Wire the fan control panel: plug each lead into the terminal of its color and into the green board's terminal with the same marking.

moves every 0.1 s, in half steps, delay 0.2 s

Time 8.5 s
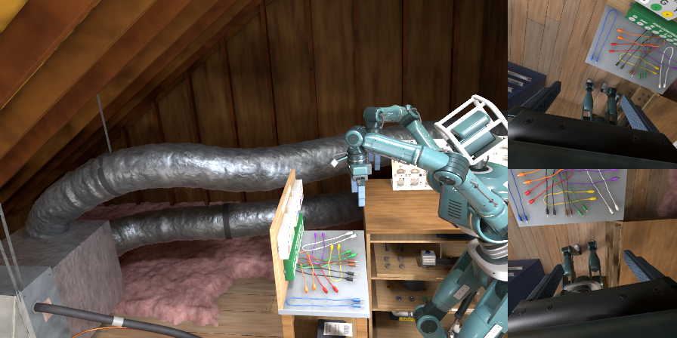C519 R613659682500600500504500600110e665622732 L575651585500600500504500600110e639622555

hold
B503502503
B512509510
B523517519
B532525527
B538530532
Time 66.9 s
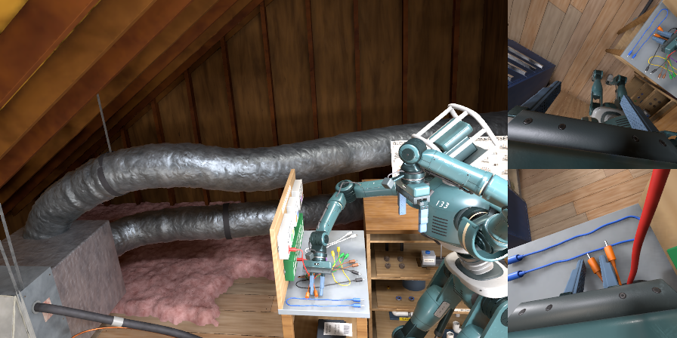C519 R536760606482582445405500530026e585691694 L602651533500600500486500599110e657627491

hold
hold
hold
R500492500502502500500
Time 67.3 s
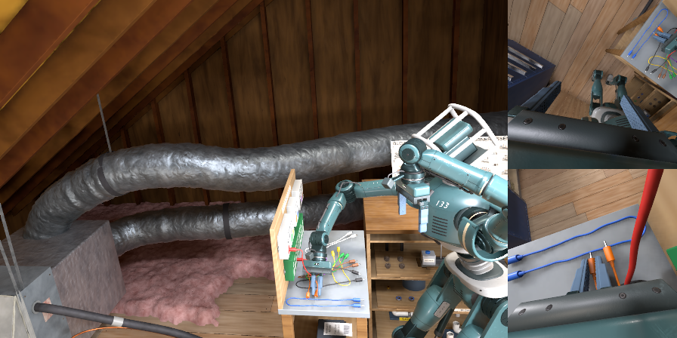C519 R536760606482581445405500530012e585691694 L602651533500600500486500599110e657627491

R500480500500506500500
R498464500498518500500
R494458501498530500500
R492458501498536500500
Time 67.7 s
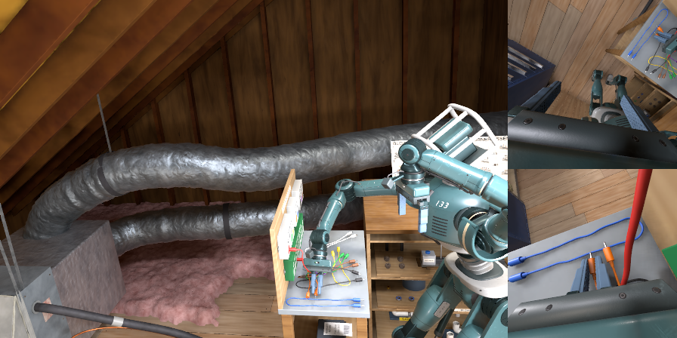C519 R536757606480582446406500534012e585690694 L602651533500600500486500599110e657627491

R492466501498536502500
R494480501498522502500
R498492500498508500500
hold
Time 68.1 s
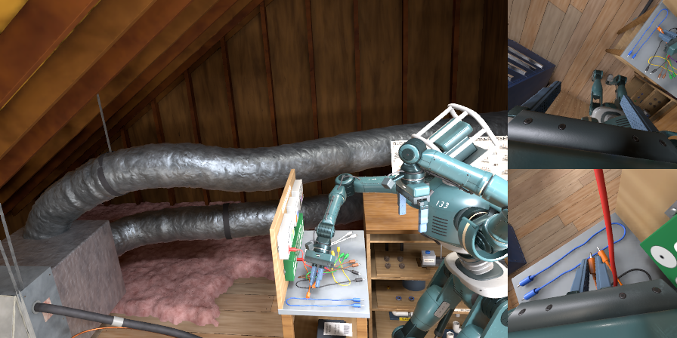C519 R534749606466581451417499556012e585684696 L602651533500600500486500599110e657627491

R500500500
R502500500500502500500e498494498
R508502505500508500500
R517502508498516500500
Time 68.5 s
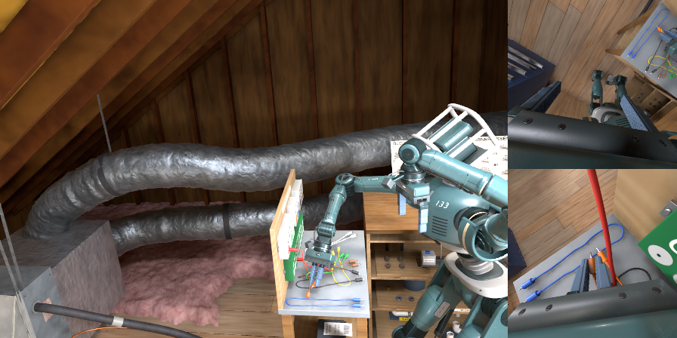C519 R534749606466580451418500557012e585684696 L602651533500600500486500599110e657627491

R528504517498524500500
R535506526498532502500
R535502534498536502500
R532498538498538502500
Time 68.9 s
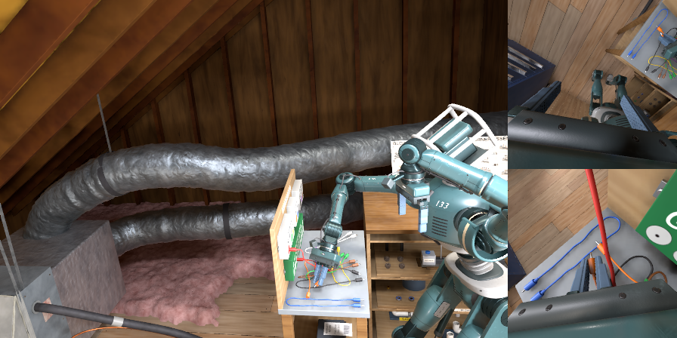C519 R538749609459580456427500568012e587684699 L602651533500600500486500599110e657627491

R524494541498538502500
R514490544498538502500
R499486544500536502500
R489484543500536502500
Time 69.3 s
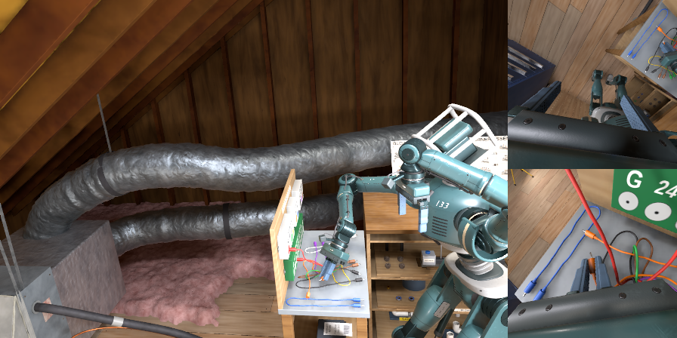C519 R545748617446578468449500586012e591688705 L602651533500600500486500599110e657627491

R478482538500538504500e498492500
R470482533500538504500
R463484526500536502500
R459486522500536502500
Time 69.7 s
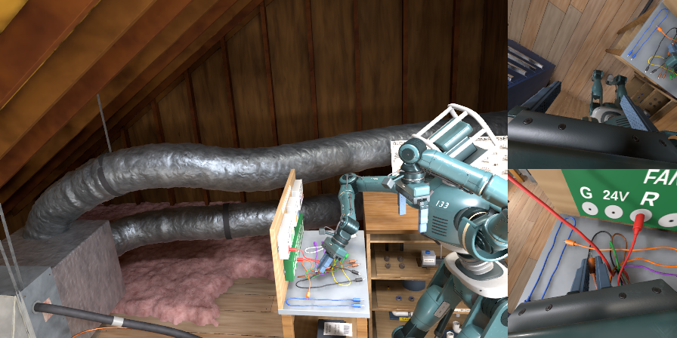C519 R541744626437576484475500597012e592688706 L602651533500600500486500599110e657627491

R460488516500536504500
R463492510500536504500
R467494509500530502500
R475496505502524502500
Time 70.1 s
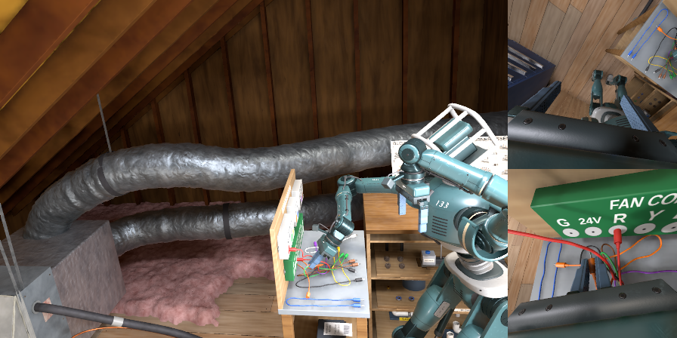C519 R533742630433575501502500600012e589688701 L602651533500600500486500599110e657627491

R483500504502516502500
R490500501500508502500
R496500502500504500500
hold
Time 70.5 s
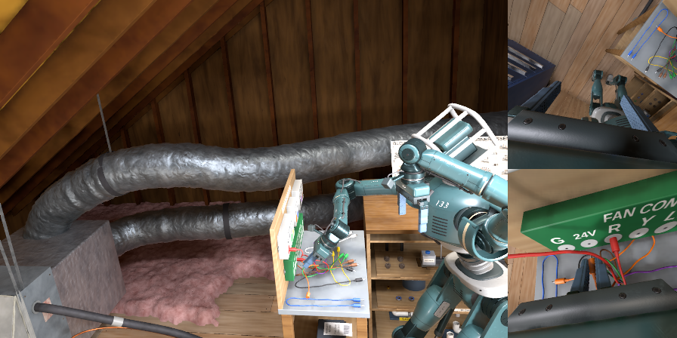C519 R528741631433574513518500598012e585689695 L602651533500600500486500599110e657627491

hold
hold
hold
hold
